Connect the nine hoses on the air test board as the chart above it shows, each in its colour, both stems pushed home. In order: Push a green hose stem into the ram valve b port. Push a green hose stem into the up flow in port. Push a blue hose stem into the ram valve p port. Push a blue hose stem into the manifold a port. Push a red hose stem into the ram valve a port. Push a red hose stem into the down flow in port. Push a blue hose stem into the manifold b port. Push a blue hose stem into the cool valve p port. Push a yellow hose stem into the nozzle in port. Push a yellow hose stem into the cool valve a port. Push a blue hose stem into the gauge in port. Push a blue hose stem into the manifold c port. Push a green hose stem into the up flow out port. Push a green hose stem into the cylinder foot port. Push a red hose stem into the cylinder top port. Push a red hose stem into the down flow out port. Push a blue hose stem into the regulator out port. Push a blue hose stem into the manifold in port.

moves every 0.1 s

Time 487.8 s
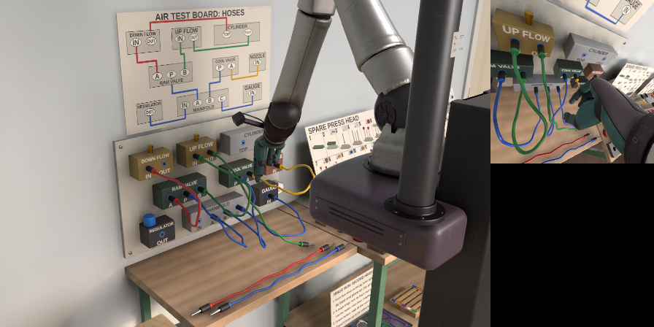C520 R510622565485599499487499599011t515529625i515565625m507544574r490540566l479540559e546488522

R516527494506475491500
R516527494506475491500
R516528494507476492500
R516528495507476492500
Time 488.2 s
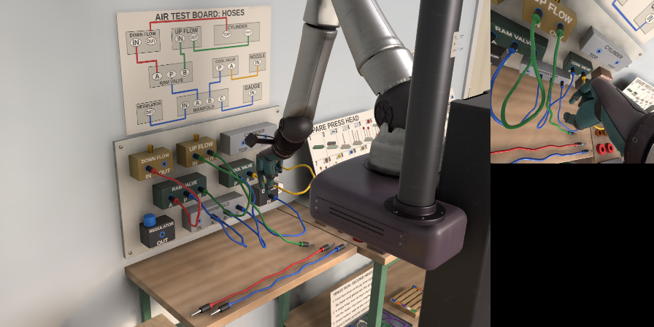C520 R515631563495600503461495592011t515529625i515565625m507544574r490540566l479540559e548495530

R515529495508476493500
R515530495508476493500
R516535495509477494500
R517538495508479495500
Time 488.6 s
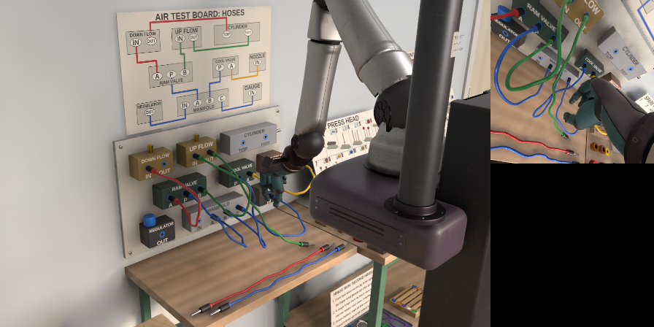C520 R520640563501599511439492579011t515529625i515565625m507544574r490540566l479540559e550504538

R516538496506484497500
R514533497504490498500
R509522498
hold
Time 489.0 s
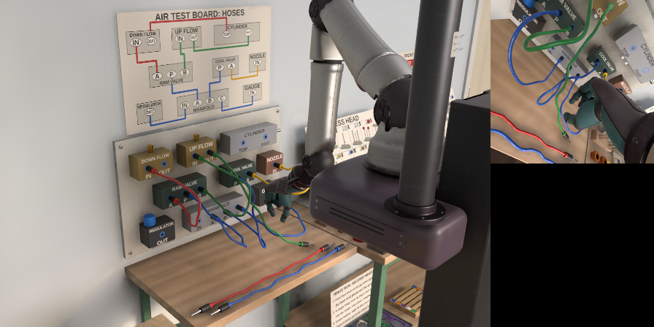C520 R524651562502599517428490569011t515529625i515565625m507544574r490540566l479540559e550515546

hold
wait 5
R500500499
hold
hold
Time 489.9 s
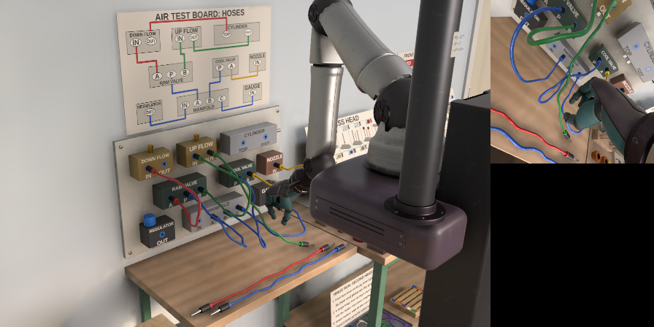C520 R524652562502599517428490569011t515529625i515565625m507544574r490540566l479540559e550517546

R499504499t500502500
R499510499501500499500t501511497i501491497m500500499r500500499l500500499
R497519500t500502500i500498500m499500500r500501500l500499501
R496526500502500498500t501512496i502489497m500500499r500500499l500500499
